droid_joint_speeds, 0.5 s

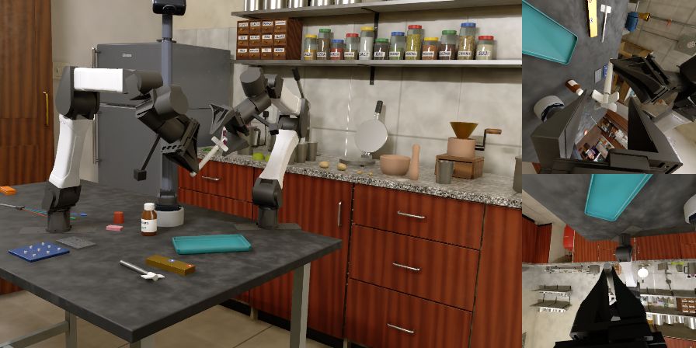R joints 43 17 74 70 39 -77, 285 51 211, -37 71 -60, -81 -56 -16, 11. L joints 36 -44 116 59 62 -104, 229 123 272, 25 -77 -58, 32 -50 80, 70. Camera 1540 -62 412, -96 22 -16, 21 98 4

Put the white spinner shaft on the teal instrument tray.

[0.00, 0.00, 0.00, 0.00, 0.00, 0.00, 0.92, 0.02, -0.26, 0.28, -0.59, 0.08, 1.74, 0.07]
